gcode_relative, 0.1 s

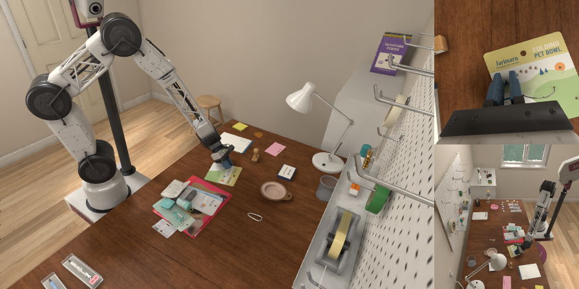R 425 474 22, 62 5 -79, 10 -100 1, 14. Camera 961 -424 901, -46 67 -58, 82 57 1

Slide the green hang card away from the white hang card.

G91 G1 X-0.9 Y5.7 Z0.0 A0.1 B0.1 C0.0 S14.0
